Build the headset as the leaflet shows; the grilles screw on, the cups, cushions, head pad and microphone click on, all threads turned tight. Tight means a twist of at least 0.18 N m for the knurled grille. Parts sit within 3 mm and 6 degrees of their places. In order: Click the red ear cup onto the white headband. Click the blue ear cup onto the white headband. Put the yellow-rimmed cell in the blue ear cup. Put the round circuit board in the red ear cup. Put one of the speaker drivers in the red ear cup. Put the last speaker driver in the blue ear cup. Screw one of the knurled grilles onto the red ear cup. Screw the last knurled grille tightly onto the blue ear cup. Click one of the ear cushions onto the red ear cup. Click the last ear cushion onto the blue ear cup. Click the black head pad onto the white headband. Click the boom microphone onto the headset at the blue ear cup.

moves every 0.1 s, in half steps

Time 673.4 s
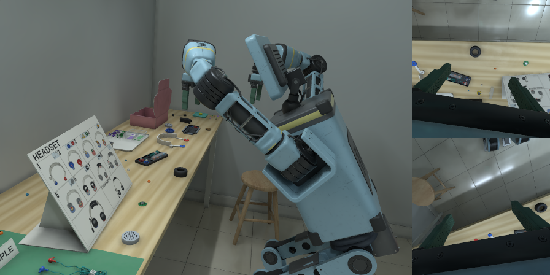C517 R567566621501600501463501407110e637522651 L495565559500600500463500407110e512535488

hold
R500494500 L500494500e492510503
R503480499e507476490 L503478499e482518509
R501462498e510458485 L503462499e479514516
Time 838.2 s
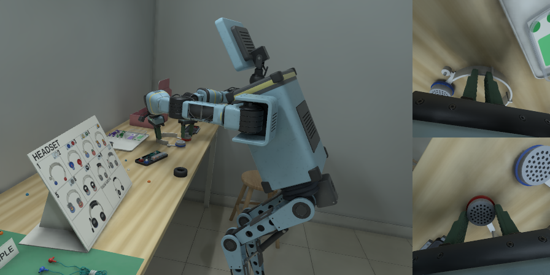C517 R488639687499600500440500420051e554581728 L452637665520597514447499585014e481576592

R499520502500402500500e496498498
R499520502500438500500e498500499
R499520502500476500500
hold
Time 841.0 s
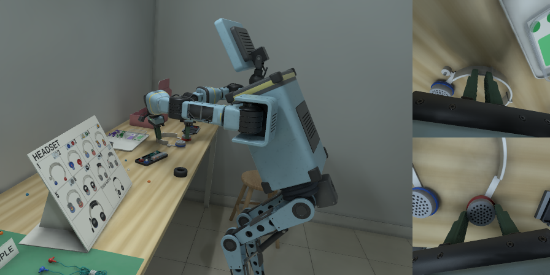C517 R488639687500600500486500599051e553575728 L452637665520597513447499585014e481576592

L500502500
R499504502 L500496500
R499502502 L500490500
R499498502 L500490500
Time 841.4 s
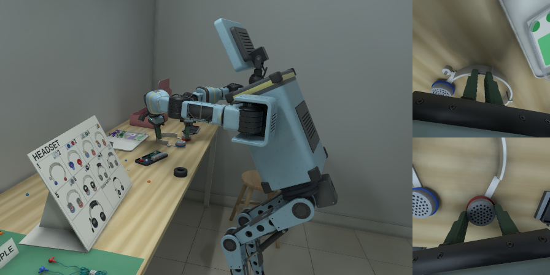C517 R488639688500600500486500599051e553575728 L452636665520597513447500585014e481575592

R500494500 L500492500
R500492500
R500492500
R500494500
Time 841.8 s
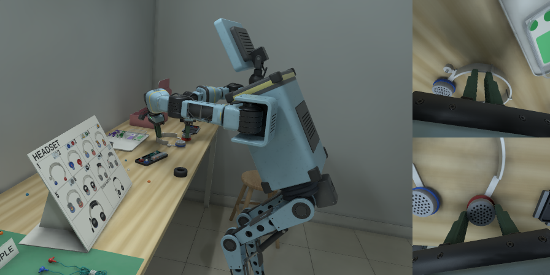C517 R488638688500600500486500599051e553574728 L452634665520597513447500585014e481575592

hold
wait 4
R501502498
hold
hold
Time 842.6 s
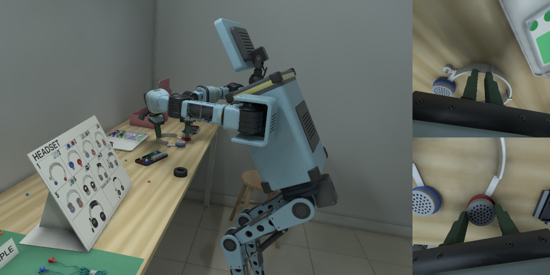C517 R488637687500600500486500599051e553574728 L452635665520597513447500585014e481575592

hold
R502484501
R504468502
R513458502
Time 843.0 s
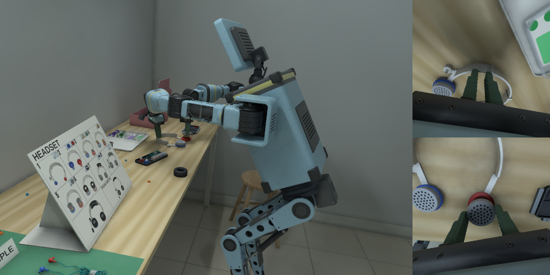C517 R489633688500600500486500599051e553573729 L452635665520597513447500585014e481575592

R523458503
R535466506
R541478507
R527490504
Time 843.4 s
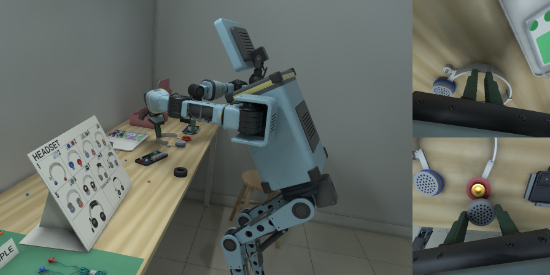C517 R496627689500600500486500599051e558570732 L452635665520597513447500585014e481575592

R509496500
hold
hold
L500484500500500500540
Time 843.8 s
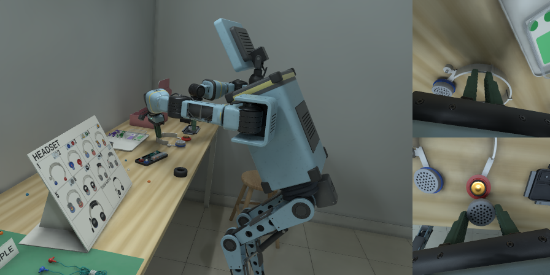C517 R497626689500600500486500599051e559569733 L452634665520597513447500585014e481575592

L498468499500500500540
L495462497500500500540
L492464494
L494468495
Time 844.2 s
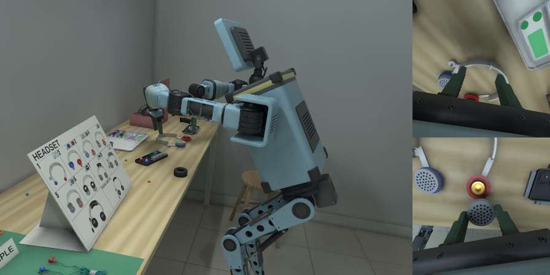C517 R496626689500600500486500599051e559569733 L450626664520597513447500585056e480571591

L496478498
L498488499
hold
L500500500
hold
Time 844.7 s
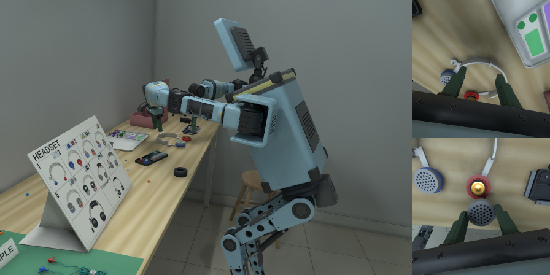C517 R496626689500600500486500599051e559569733 L450624664520597513447500585056e480569591

R497504501 L502504501500500500460
R480518499 L502522501500500500460
R464532496 L504540502500500500462
R462540495e472514479 L504546502
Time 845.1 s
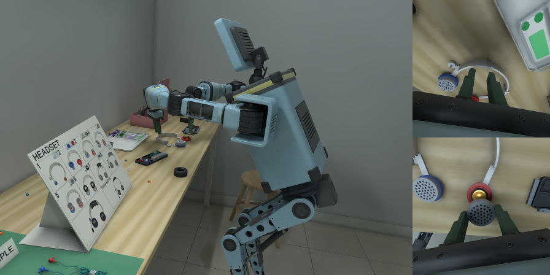C517 R492631688501600500486500599051e556571731 L451630664521597513447500585016e480572591

R470540496e478514482 L504544502
R483534498e486516488 L504534502
R494530499e494516495 L504528500
R497520501e500506500 L502516501
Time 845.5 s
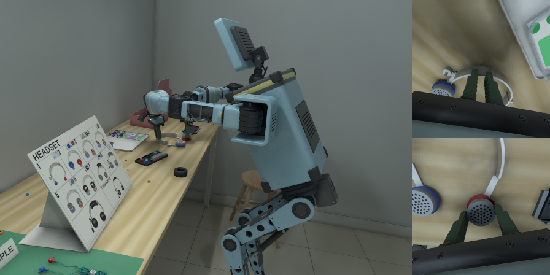C517 R488638688500600500486500599051e553575728 L452637664521597513447500585014e481576592

R498512499 L500508500
R500510500 L500506500
R500510500500508500500
R500510500498544499500
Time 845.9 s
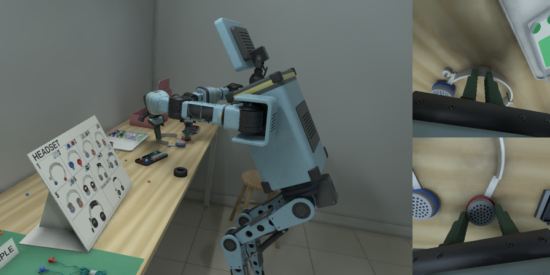C517 R488639688500600501492499600051e553575728 L452637664520597513447500585014e481576592

R500510500498584499500
R500510500498602499500
R500510500498606499500e502506501
R500510500498608499500e502504501
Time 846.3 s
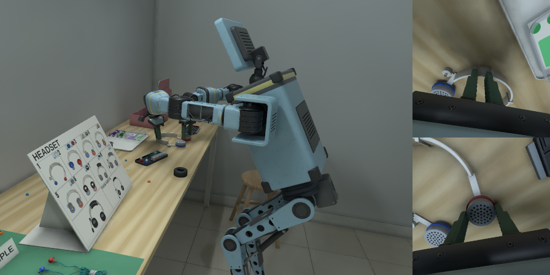C517 R488639688500600501561499579051e553576728 L452637664520597513447500585014e481576592

R500510500498608499500e502506501
R500512500498608499500e505508503
R500512500498608499500e505508503
R500512500498608499500
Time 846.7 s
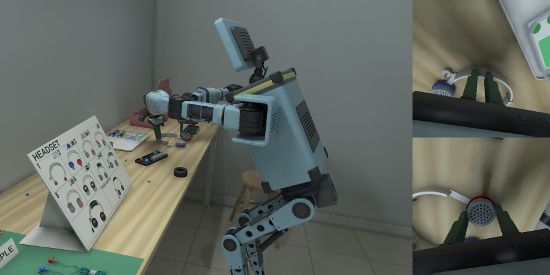C517 R488639688500600501599500511051e553576728 L452637664520597513447499585014e481576592

R500512500498608499500
R500512500497608501500
R502512501497606501500e504508502
R502512501498608499500e502506501
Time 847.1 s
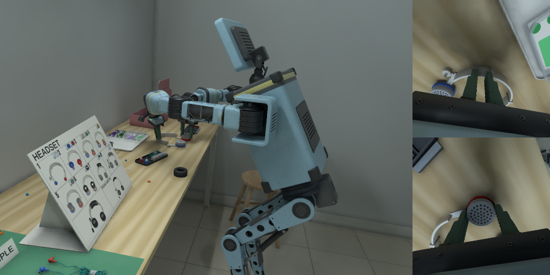C517 R488639688500600500578500438051e553578728 L452637664520597513447500585014e481576592

R502512501498608499500e502508501
R502512501498608499500e504508502
R502512501498606499500
R502512501499608497500
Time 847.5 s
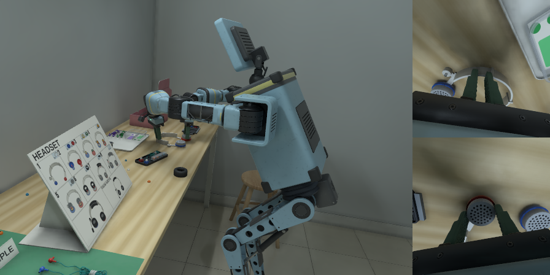C517 R488639688500600500510500401051e553579728 L452637664520597513447500585014e481576592

R502510501499608497500
R501510498498608499500
R500510500498608499500e502506501
R500510500498608499500
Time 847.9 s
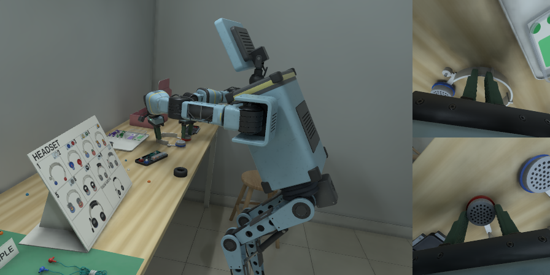C517 R488640688500600500436500423051e553581728 L452637664520597513447500585014e481576592

R500510500498608499500
R503510499498608499500
R503510499498608499500e503510499
R501510498496606498500e501508498
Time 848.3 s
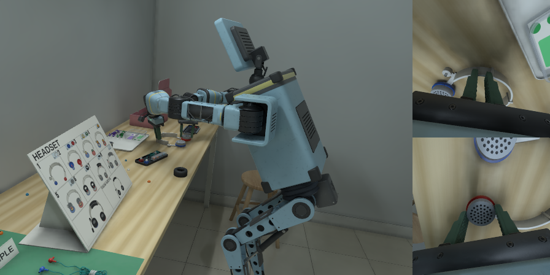C517 R488640688500600501400500492051e554582728 L452637664520597513447500585014e481576592

R501510498496608498500e501510498
R501510498498608499500e501514498
R501510498498600499500e503512499
R500506500498562499500
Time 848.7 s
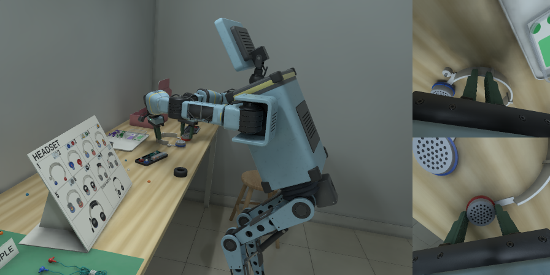C517 R488640688500600501420500560051e554584728 L452637664520597513447500585014e481576592

R500504500498524499500
R500502500
hold
hold
R500502500500500500510
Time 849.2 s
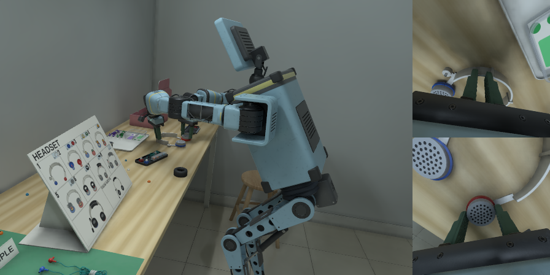C517 R488640688500600500423500564051e554584728 L452637664520597513447500585014e481576592

R500502500500500500509
hold
hold
R500500500500476500500
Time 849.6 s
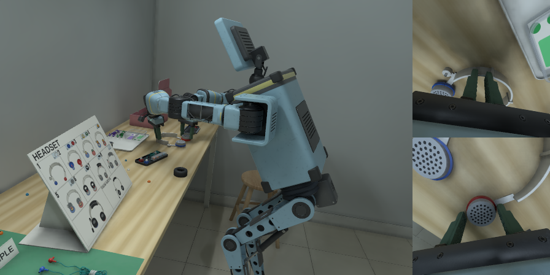C517 R488640688500600500422500562060e554584728 L452637664520597513447500585014e481576592

R500500500500432500500
R500500500500402500500
R499500502500392500500e499488502
R499500502502390501500
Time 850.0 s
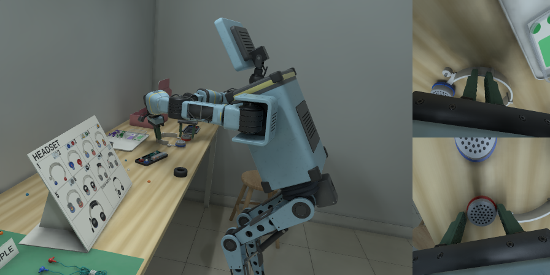C517 R488640688500600500400500496060e554583728 L452637664520597513447500585014e481576592

R500500500502390501500
R500502500500390500500e499492502
R498500499500388500500
R497500501500388500500
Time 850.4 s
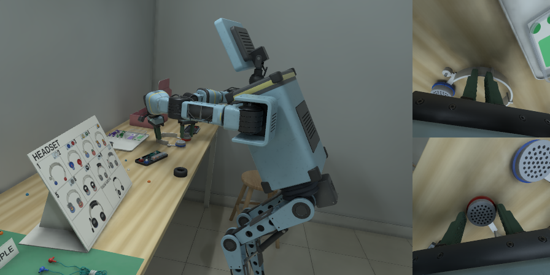C517 R488640688500600500436500423060e554581728 L452637664520597513447500585014e481576592

R500500500500390500500e498494499
R500502500502392501500
R500500500502390501500e501488503
R500500500500388500500
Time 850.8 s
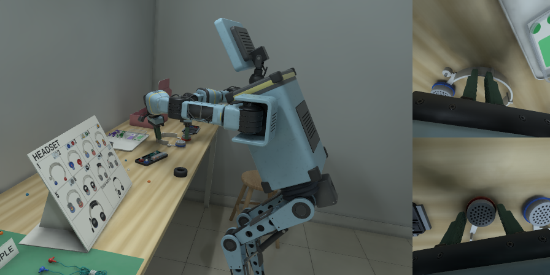C517 R488640688500600500512500401060e553580728 L452637664520597513447500585014e481576592

R499500502500390500500
R497502501500390500500e500494500
R500500500502390501500
R500498500502390501500
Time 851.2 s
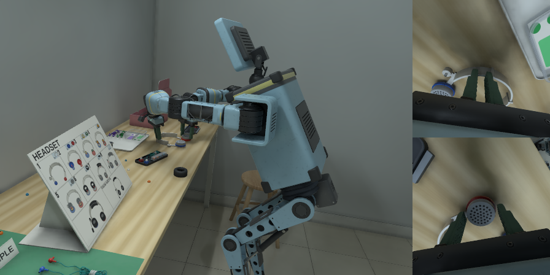C517 R488640688500600500581500441060e553578728 L452637664520597513447500585014e481576592

R500500500500390500500e498496499
R497502501500390500500
R498502499502390501500e498494499
R500500500502390501500
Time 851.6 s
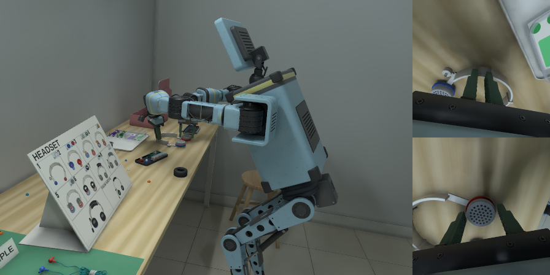C517 R488640688500600501598500519060e553578728 L452637664520597513447500585014e481576592

R500498500499390502500e503490504
R500500500500390500500
R500502500500390500500
R497500501500390500500
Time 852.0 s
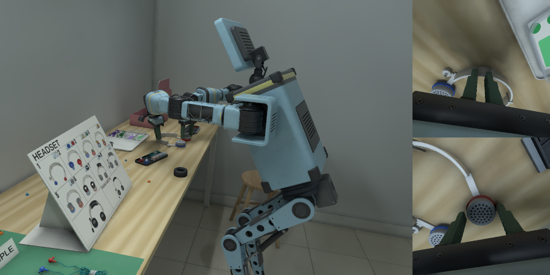C517 R488640687500600500553500585060e553577728 L452637664520597513447500585014e481576592

R499500502502390501500e498494499
R500500500501390503500
R500500500499390502500e498494499
R499502502500414500500
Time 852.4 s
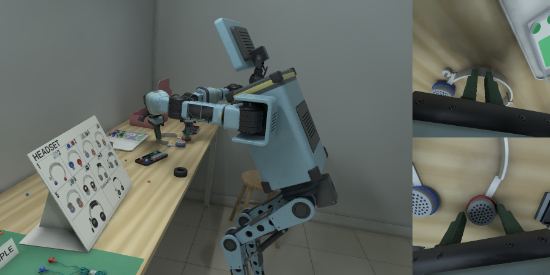C517 R488639688500600500475500597060e553576728 L452637664520597513447500585014e481576592

R497500501500458500500
R500502500
hold
R500500500500500500500
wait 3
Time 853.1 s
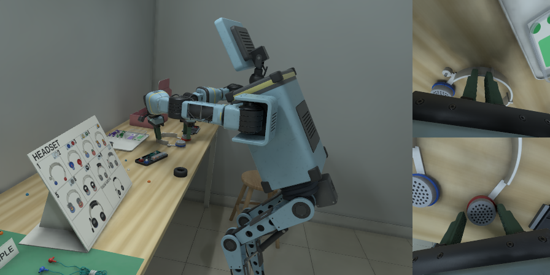C517 R488639688500600500465500594060e553576728 L452637664520597513447500585014e481576592

R499502502500500500495
hold
R500500500500500500495
R500500500
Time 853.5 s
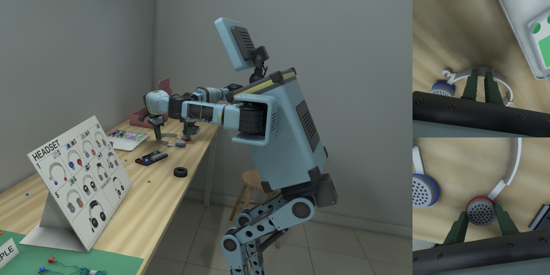C517 R488640688500600500465500594051e553576728 L451637664520597513447500585014e481576592

R500500500500500500495
hold
R500500500500508500500
R500500500500546500500
R500500500500586500500e498500499
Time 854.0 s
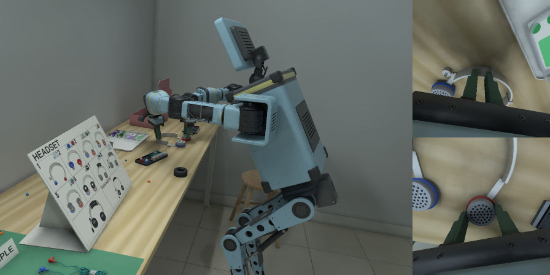C517 R488640688500600500479500598051e553576728 L451637664520597513447500585014e481576592

R499500502499606497500
R499500502499610497500
R500500500498610499500e500502500
R500500500498610499500
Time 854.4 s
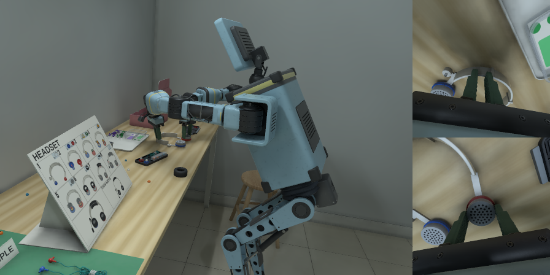C517 R488640688500600500556500583051e553577728 L452637664520597513447500585014e481576592

R500500500498610499500
R500500500498610499500e500502500
R500500500498612499500
R500500500498612499500
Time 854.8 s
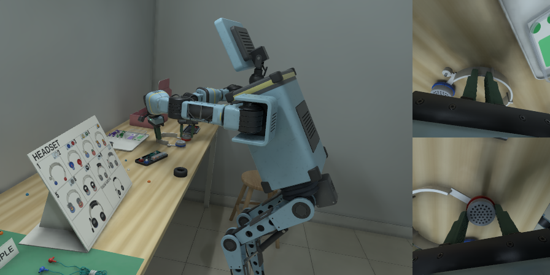C517 R488640688500600501599500516051e553577728 L452637664520597513447500585014e481576592

R500500500498610499500e502504501
R500500500498610499500
R500500500498610499500
R500500500498610499500e502504501
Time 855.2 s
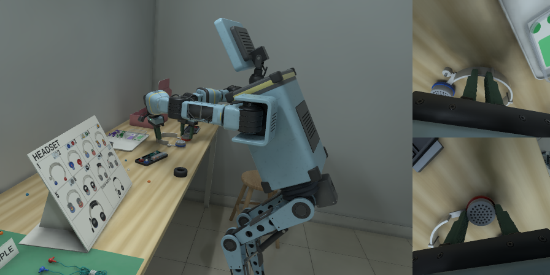C517 R488640688500600501579500438051e553579728 L452637664520597513447500585014e481576592

R500500500498610499500
R500500500498610499500
R500500500497610501500e504504502
R500500500497612501500
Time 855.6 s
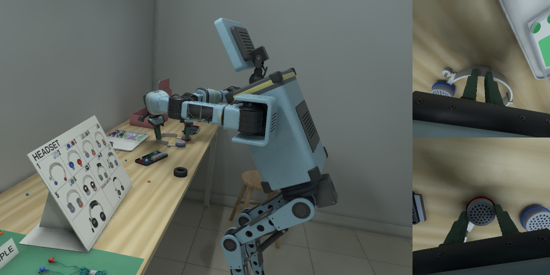C517 R488640688500600501509501400051e553580728 L452637664520597513447500585014e481576592

R500500500498612499500
R500500500498610499500e502506501 L501506498
R500500500497610501500
R500500500497610501500
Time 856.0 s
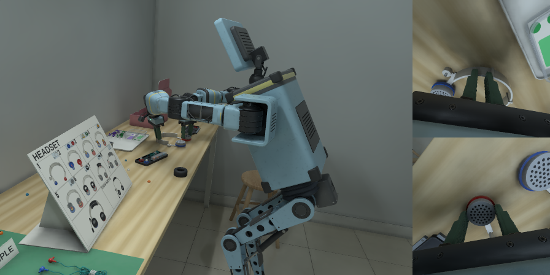C517 R488640688500600501432501426051e553581728 L452637664520597513447499585014e480576592

R500500500497610501500e504506502
R498500499497610501500
R498500499497610501500
R498500499497610501500e504506502
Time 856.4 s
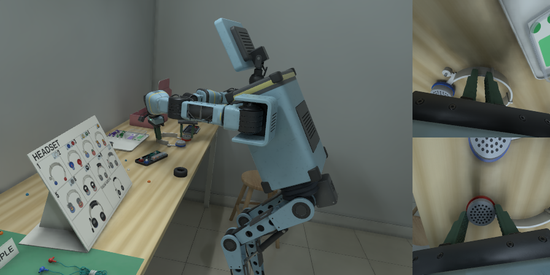C517 R488640688501600501400501499051e553583728 L452637664520597513447499585014e480576592

R498500499497610501500
R498500499499602502500
R498500499499566502500
hold
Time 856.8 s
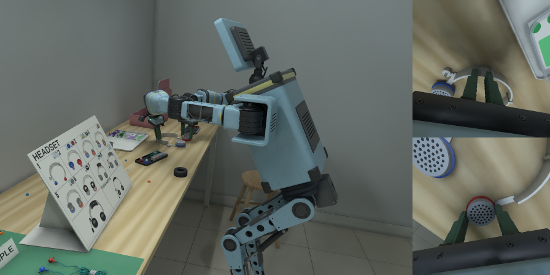C517 R488640688501600500422500563051e554584727 L452637664520597513447499585014e480576591

hold
hold
R497500501499500502510
hold
